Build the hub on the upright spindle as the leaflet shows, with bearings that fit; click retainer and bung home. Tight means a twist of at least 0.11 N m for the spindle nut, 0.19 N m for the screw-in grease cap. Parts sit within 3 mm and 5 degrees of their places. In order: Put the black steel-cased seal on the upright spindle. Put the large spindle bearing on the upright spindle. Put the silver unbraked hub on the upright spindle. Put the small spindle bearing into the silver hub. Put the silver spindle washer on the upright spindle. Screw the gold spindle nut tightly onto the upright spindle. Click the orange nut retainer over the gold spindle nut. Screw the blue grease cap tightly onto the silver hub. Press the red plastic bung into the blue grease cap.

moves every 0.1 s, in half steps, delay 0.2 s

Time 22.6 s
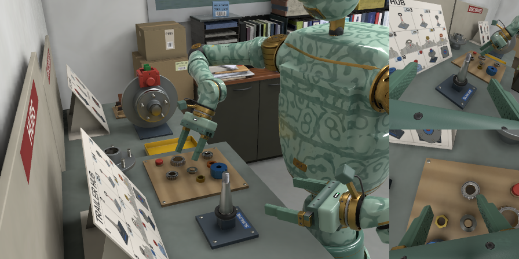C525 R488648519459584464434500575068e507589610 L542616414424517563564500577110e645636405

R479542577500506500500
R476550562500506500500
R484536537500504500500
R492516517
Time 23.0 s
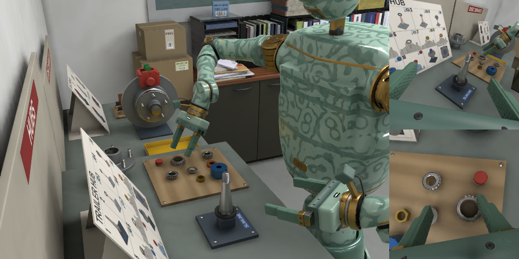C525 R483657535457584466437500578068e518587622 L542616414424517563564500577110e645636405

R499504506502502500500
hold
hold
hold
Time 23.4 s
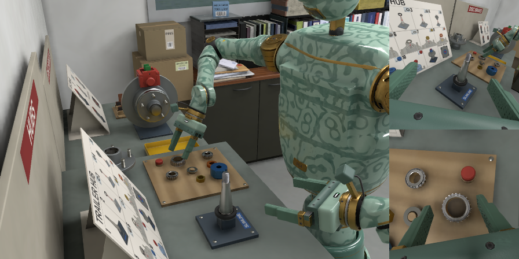C525 R482659538457584467439500579068e519587623 L542616414424517563564500577110e645636405

R498504498
R497514497
R498526500
R500534502
R502526500498500500500
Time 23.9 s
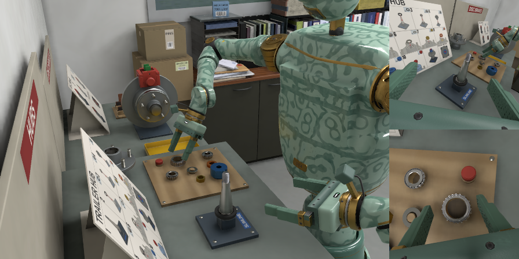C525 R481662537457584467439500579068e518589622 L542616414424517563564500577110e645636405

R502512500
hold
hold
R500500500500500500496
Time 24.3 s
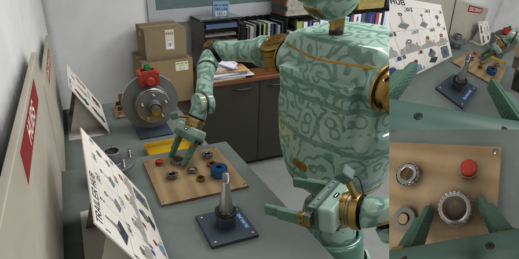C525 R481666538457584466439500579068e518590621 L542616414424517563564500577110e645636405

hold
R500500500500500500496
R500500500500500500496
hold
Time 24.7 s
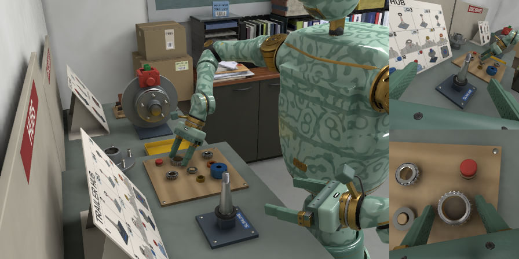C525 R481666538457584466439500579064e517590621 L542616414424517563564500577110e645636405

R502498500500500500496
hold
R500500500500500500496
R500500500
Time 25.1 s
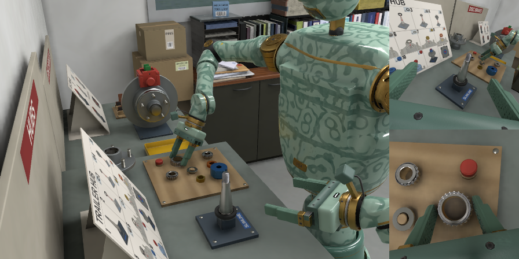C525 R482666538457584466438500579056e518590621 L542616414424517563564500577110e645636405

R500500500500500500496
hold
R500500500500500500496
R500500500500500500505
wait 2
R500456500
R500414498
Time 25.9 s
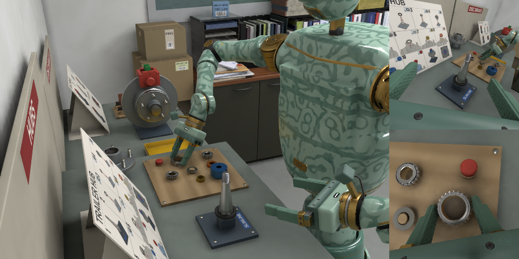C525 R481666538457584466438500579053e517590621 L542616414424517563564500577110e645636405

R506400481500498500500
R507408459500494500500
R508428432500494500500
R515448411500494500500e433500432 L500500500
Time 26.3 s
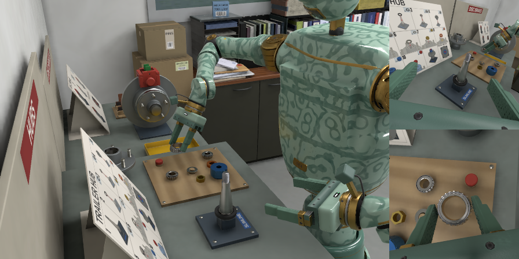C525 R482645532458584465437500577053e518585622 L542616414424517563564500577110e645636405

R525456401500494500500
R535460401500494500500
R544462407500494502500
R549462412500494502500
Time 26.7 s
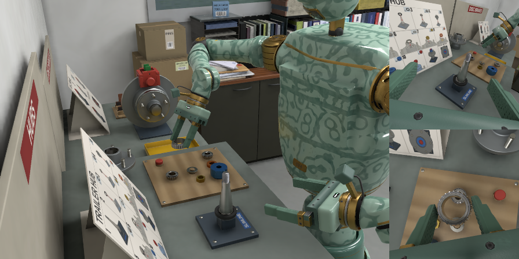C525 R487638513460584464434500575053e503586605 L542616414424517563564500577110e645636405

R554462418498492500500
R556464422498492500500
R550464421500494500500
R543464415500494500500
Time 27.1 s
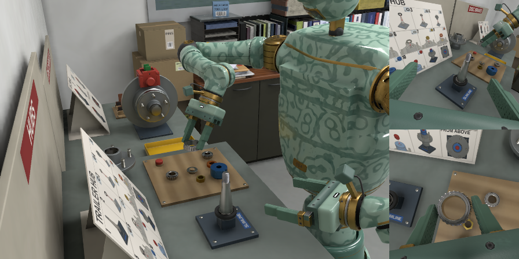C525 R498630495461584462430500572053e493582583 L542616414424517563564500577110e645636405

R540466408498494500500
R538470408498494500500
R540478408500492500500
R540486408500492500500
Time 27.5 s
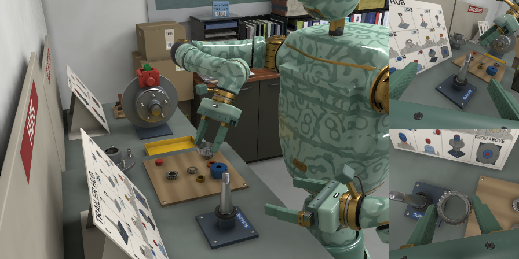C525 R507623475462584460427500569053e490576559 L542616414424517563564500577110e645636405

R538496410498494500500
R534504417498494500500
R523506448
R511502478
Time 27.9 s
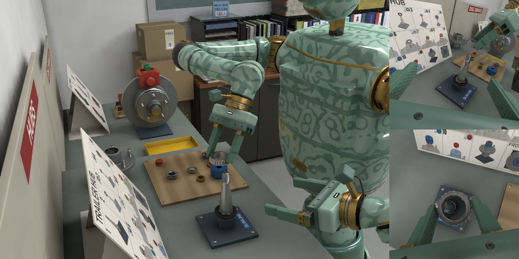C525 R515622456464584459424499565053e494574539 L542616414424517563564500577110e645636405

R503500495
hold
hold
hold
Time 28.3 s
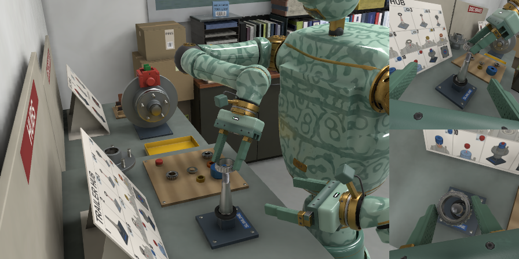C525 R516622453465584458424500565053e495575536 L542616414424517563564500577110e645636405

R500530502
R502562502
R502576500
R502578500
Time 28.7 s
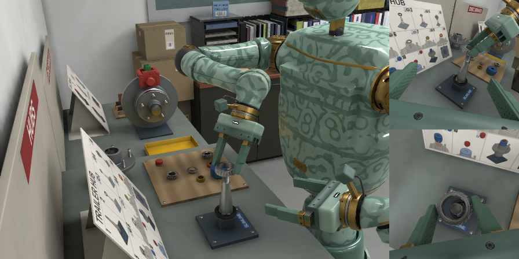C525 R516631453465584459424500565053e495579535 L542616414424517563564500577110e645636405

R502574500
R502564500
R502548502
R502532502
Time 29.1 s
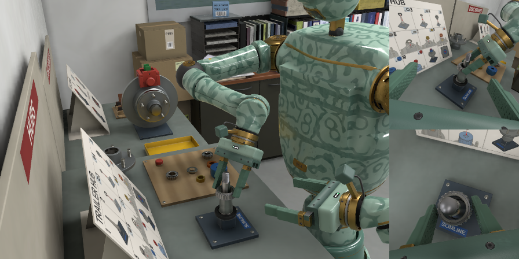C525 R516645453465584458424500565053e496590535 L542616414424517563564500577110e645636405

R500524502
R500522500
R502520500
R502516500
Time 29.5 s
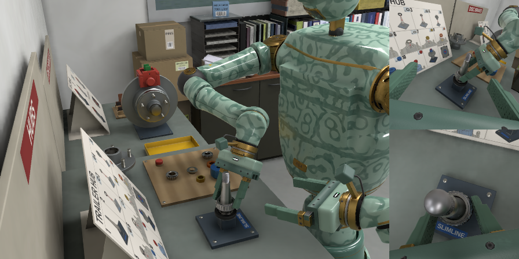C525 R516652453465584458424500565053e496595536 L542616414424517563564500577110e645636405

R500508500
hold
hold
R500500500500500500511
hold
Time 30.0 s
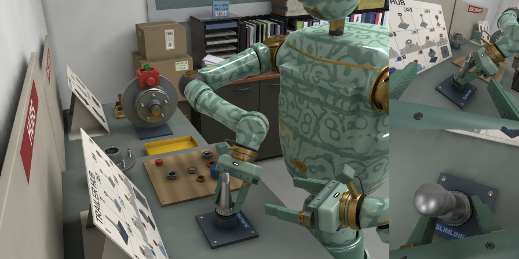C525 R517654453465584458424500565053e497596536 L542616414424517563564500577110e645636405

R500498500
hold
hold
hold
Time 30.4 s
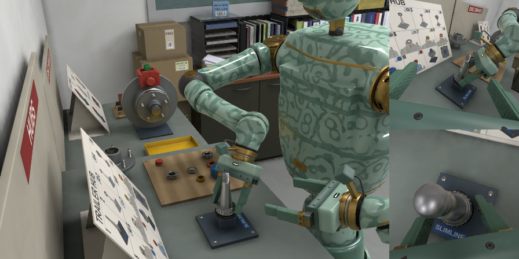C525 R516654453465584458424500564064e497596536 L542616414424517563564500577110e645636405

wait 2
R523476536
R542454570500500500540
R526454587498504502540e482474547
R497466591497506503537
R459484587497508505500
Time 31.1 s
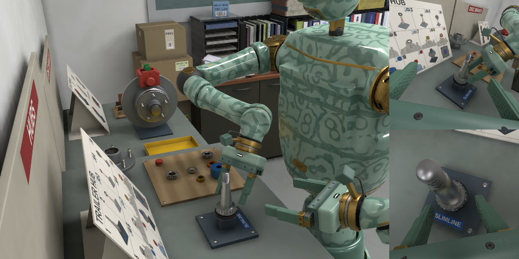C525 R522646465464583458424500565103e494592542 L542616414424517563564500577110e645636405

R430500581494512507500
R415506580494514507500
R415506580494512507500
R419506581494512507500
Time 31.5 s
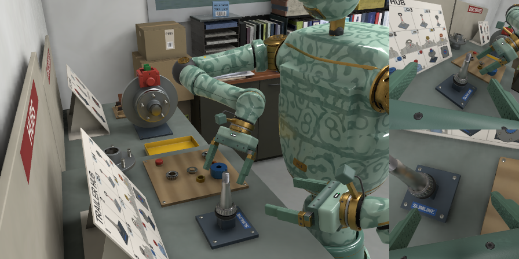C525 R511645481458580457429500570110e491591565 L542616414424517563564500577110e645636405

R421508581492512509500
R423506582486508516500
R425504582481504522500
R427502585478500526500
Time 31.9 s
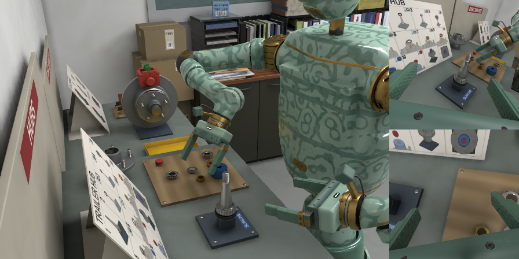C525 R493646498450575456435500576110e497591592 L542616414424517563564500577110e645636405

R428502587475500529500
R432502588475500531500
R432502588475498531500
R431504585475498531500
